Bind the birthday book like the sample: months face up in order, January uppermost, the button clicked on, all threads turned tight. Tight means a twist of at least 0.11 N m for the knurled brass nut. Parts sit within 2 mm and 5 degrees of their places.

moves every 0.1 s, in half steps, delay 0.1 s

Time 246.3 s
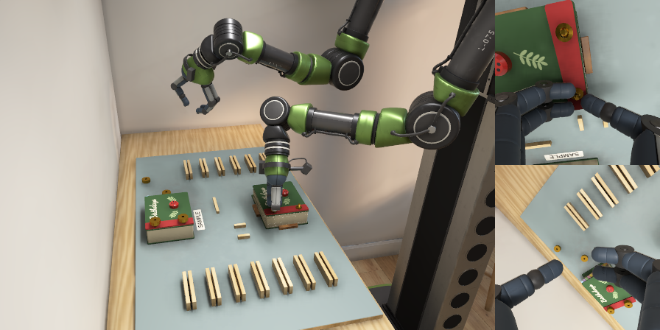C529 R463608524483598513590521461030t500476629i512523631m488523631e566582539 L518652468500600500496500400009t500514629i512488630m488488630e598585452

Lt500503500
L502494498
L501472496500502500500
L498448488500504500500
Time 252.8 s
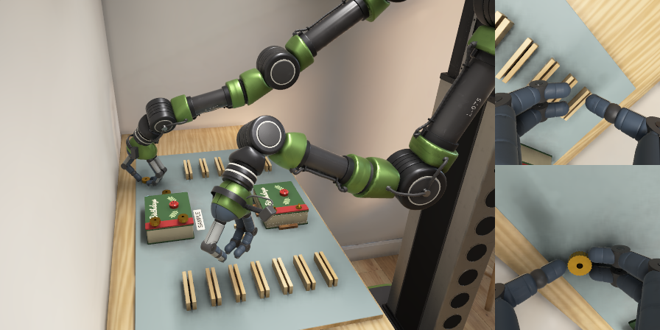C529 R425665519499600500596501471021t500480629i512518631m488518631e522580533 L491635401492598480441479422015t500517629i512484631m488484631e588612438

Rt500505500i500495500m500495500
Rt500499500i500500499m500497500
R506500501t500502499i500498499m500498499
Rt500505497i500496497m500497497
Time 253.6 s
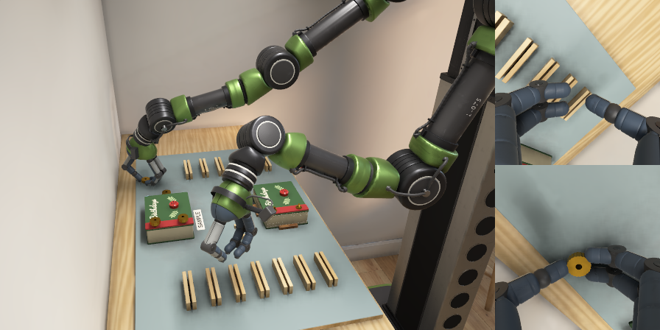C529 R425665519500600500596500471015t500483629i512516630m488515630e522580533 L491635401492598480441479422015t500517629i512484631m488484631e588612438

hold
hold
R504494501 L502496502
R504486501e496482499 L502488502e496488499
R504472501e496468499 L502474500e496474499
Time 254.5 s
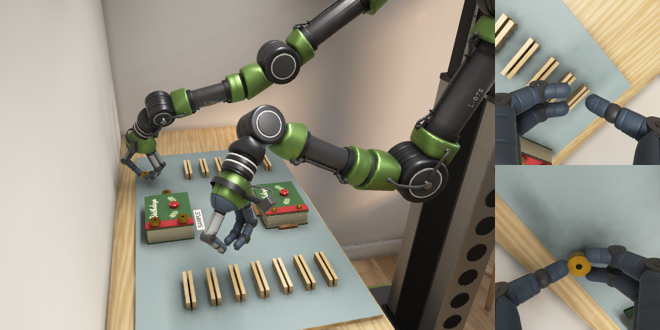C529 R425658519500600500596500471015t500483629i512516631m488515630e523574533 L492627401492598480441479422015t500517629i512484631m488484631e588604438

R504444501e496444499 L502446500e494446499
R504448501e494442499 L502450500e496448499
R504446501e494442499 L502450500e496448499
R504444501e494442499 L502448500e496448499
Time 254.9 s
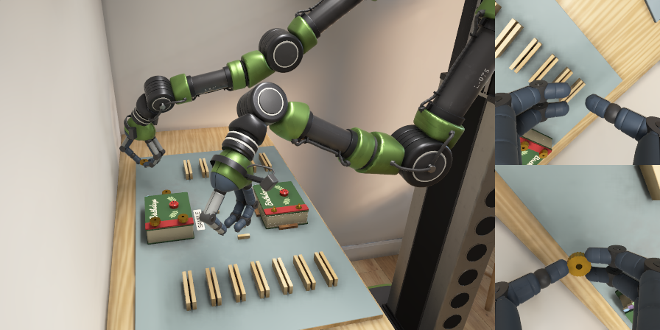C529 R426648519500600500596500471015t500483629i512516631m488515630e524565533 L492618401492598480441479422015t500517629i512484631m488484631e588595438

R504446501e494442499 L502448500e496448499
R504448501e494442499 L502448500e496448499
R504448503e494442499 L502450500e496448499
R504448503e494442499 L502450500e496448499
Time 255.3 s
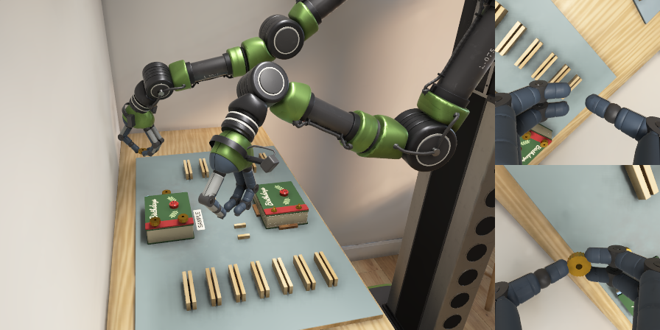C529 R425639519500600500596500471015t500483629i512516631m488515630e524556533 L491609401492598480441479422015t500517629i512484631m488484631e588586438

R504448503e494442499 L502450500e496448499
R504448501e494442499 L502450500e496448499
R504448501e492440499 L504450501e496448499
R504456501e488434498 L504458501e500450500
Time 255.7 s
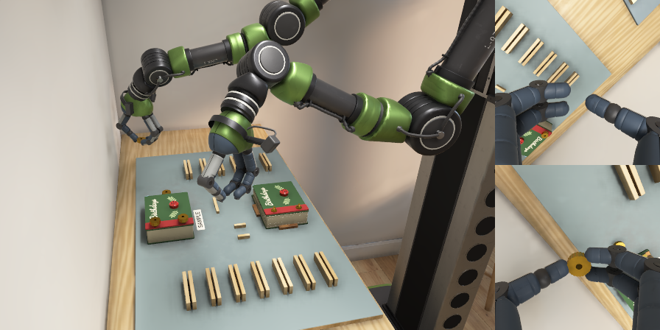C529 R425630519500600500596500471015t500483629i512516631m488515630e524547533 L491600401492598480441479422015t500517629i512484631m488484631e588577438

R504468501e486440496 L502470500e500458500
Re488460498 L502486500
hold
hold
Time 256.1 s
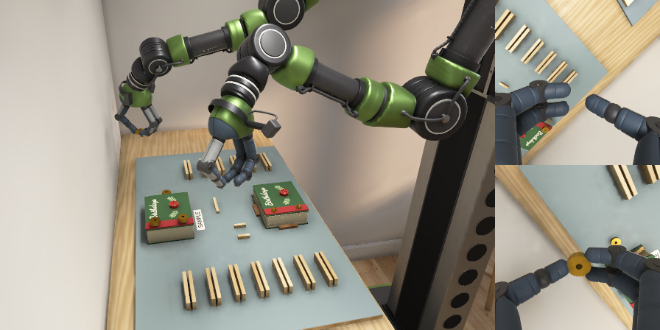C529 R425625519500600500596500471015t500483629i512516631m488515630e522541533 L491595401492598480441479422015t500517629i512484631m488484631e588572438

R504496501
hold
hold
R528500488500494500500
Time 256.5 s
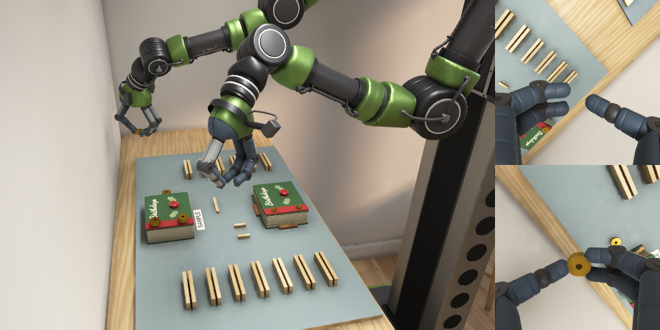C529 R425626519500600500596500471015t500483629i512516631m488515630e523541533 L491595401492598480441479422015t500517629i512484631m488484631e588572438

R552506475500490500500
R583514460500484500500
R600516450500478500500
R612520442500476500500
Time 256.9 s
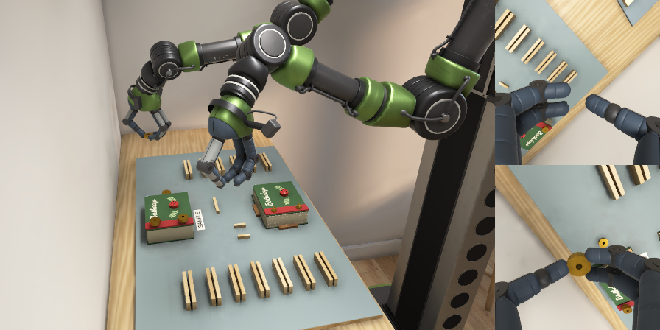C529 R437628513500600500598500479015t500483629i512516631m488515630e536555533 L491595401492598480441479422015t500517629i512484631m488484631e588572438

R612520440500476500500
R612522440500476500500
R610522442498476500500
R612522442498476498500
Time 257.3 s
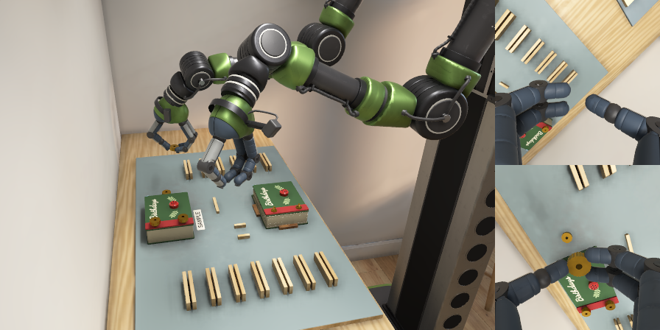C529 R456632502499600500600501494015t500483629i512516631m488515630e554567533 L492595401492598480441479422015t500517629i512484631m488484631e588572438

R612522442498476498500
R612522440500476500500
R612522442500474500500
R612522442500474500500
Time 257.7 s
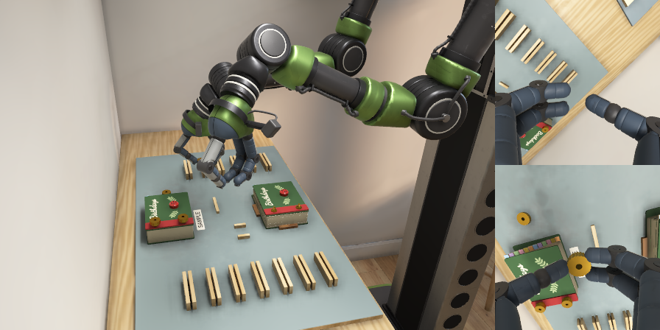C529 R475636491499600500600501509015t500483629i512516631m488515630e569573535 L491595401492598480441479422015t500517629i512484631m488484631e588572438

R610522442498476498500
R610524440498476498500
R610522442498476498500
R612524442500476500500
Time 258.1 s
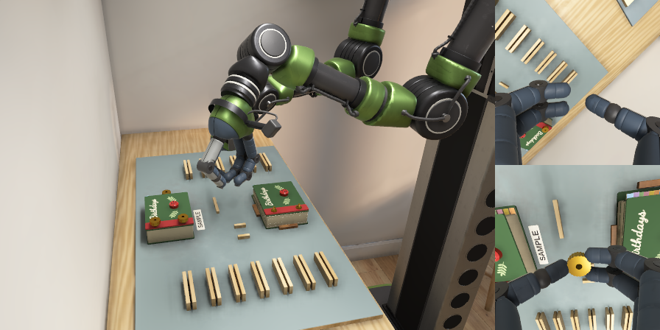C529 R494640479500600500597500524015t500483629i512516631m488515630e580576537 L491595401492598480441479422015t500517629i512484631m488484631e588572438

R610522442500476500500
R605520445500478500500
R596518450498480500500
R577516461498484498500
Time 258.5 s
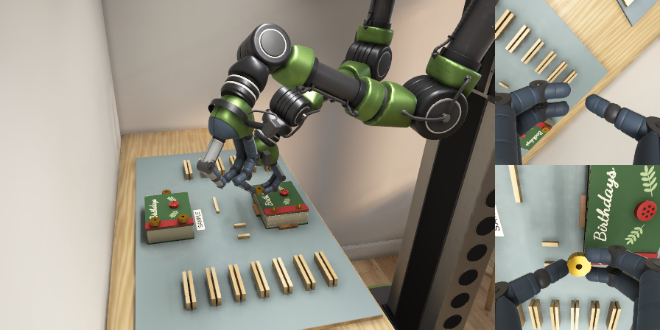C529 R513644469499600500593501537015t500483629i512516631m488515630e587577540 L492595401492598480441479422015t500517629i512484631m488484631e588572438

R555510472498488498500
R531506484
R515502494500496500500
hold
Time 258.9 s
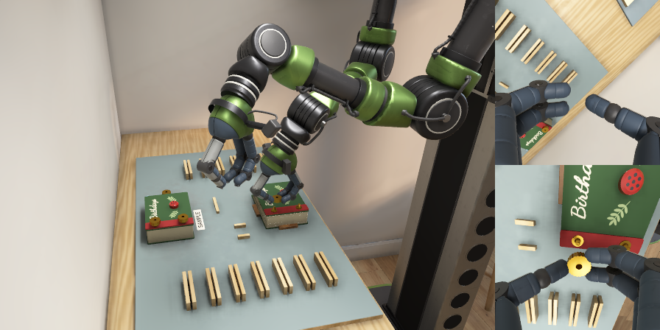C529 R520646465500600500591500542015t500483629i512516631m488515630e588577540 L491595401492598480441479422015t500517629i512484631m488484631e588572438

hold
Rt500505498i500494497
R499500504
R494506511
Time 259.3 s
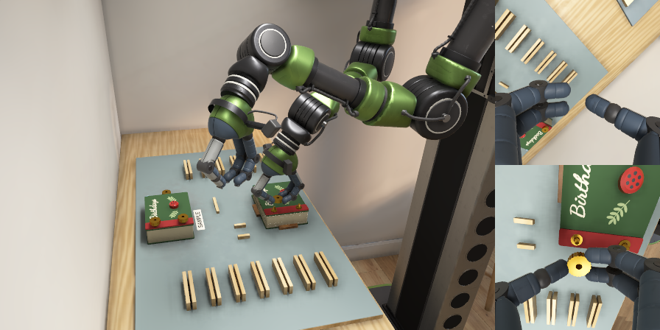C529 R520646465500600500591500542015t500483629i512516630m488515630e588577540 L491595401492598480441479422015t500517629i512484631m488484631e588572438

R491514519
R493518517
R496518512
R499516504
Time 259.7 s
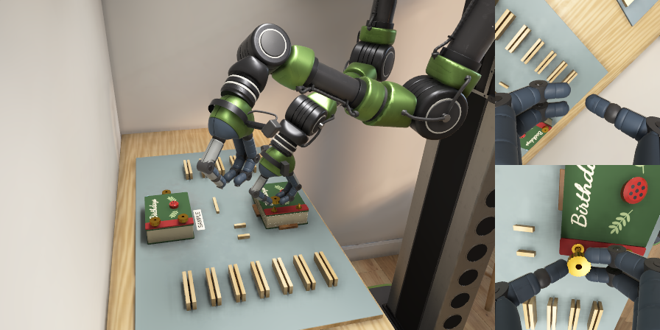C529 R518649467500600500591500542015t500483629i512516630m488515630e588577541 L491595401492598480441479422015t500517629i512484631m488484631e588572438

R500514502
R502512500
R502512502
R502510500
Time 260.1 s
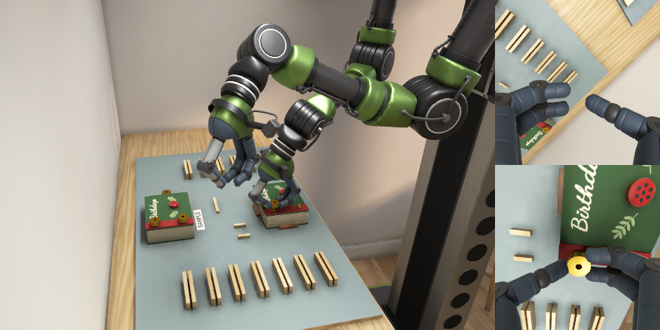C529 R518651468500600500591500542015t500483629i512516630m488515630e588577541 L491595401492598480441479422015t500517629i512484631m488484631e588572438

R502508502
R502506500
R502506502
R502506502
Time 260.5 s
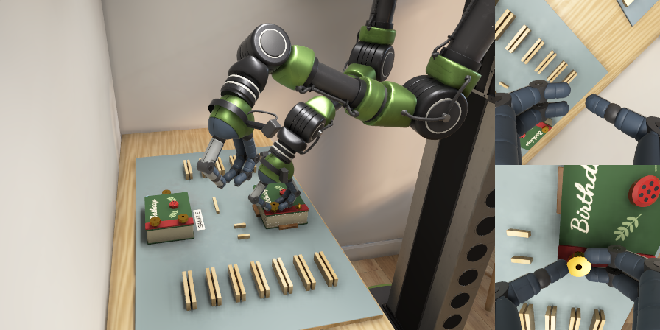C529 R518653467500600500591500542015t500483629i512516630m488515630e588577540 L492595401492598480441479422015t500517629i512484631m488484631e588572438

R502504502
R502502502
hold
R502500502
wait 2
R502500502500522498500t500507497m500496499
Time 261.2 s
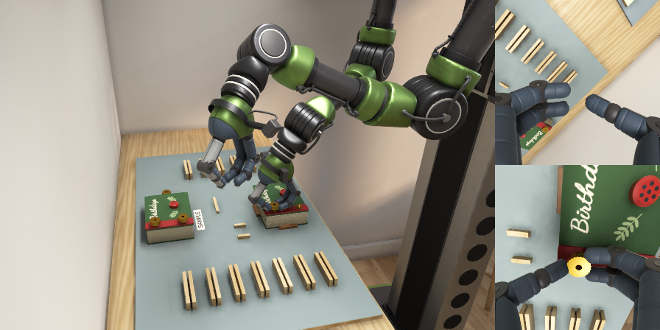C529 R518653468500600500591500542015t500483629i512516630m488515630e588577540 L491595401492598480441479422015t500517629i512484631m488484631e588572438

R501500504500546498500t500510495i500492497m500494498
R501500504500586498500t500510494m500493497
R503500505500616500500i500492496
R502500502502636500500
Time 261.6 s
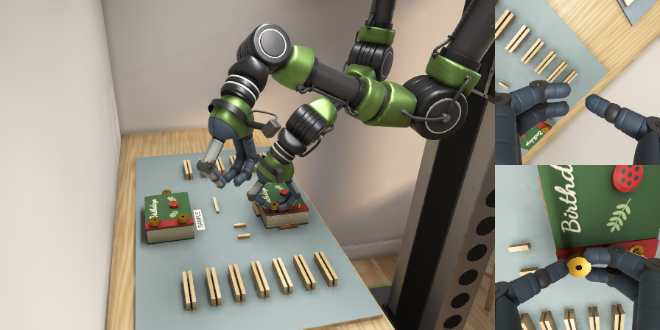C529 R518653468502600500600498500014t500484628i512515630m488514630e585576536 L491595401492598480441479422015t500517629i512484631m488484631e588572438

R502500502502644500500
R502500500502646500500
R502500500502646500500
R502500500502644500500
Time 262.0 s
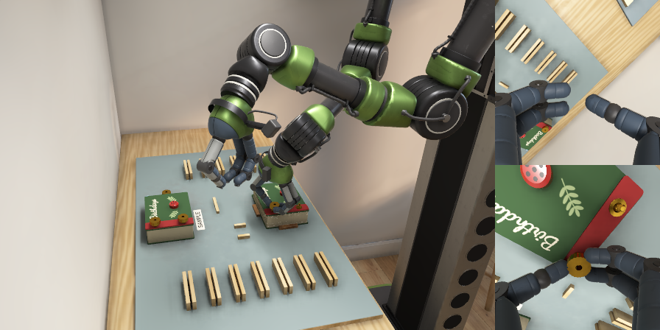C529 R518653468501600499564498423014t500484628i512515629m488514630e577572523 L491595401492598480441479422015t500517629i512484631m488484631e588572438

R502498500502640498500
R502498500502616498500
R502498500502584498500t500507497i500494498m500495499
R502500500502530498500t500502499i500498499m500498499
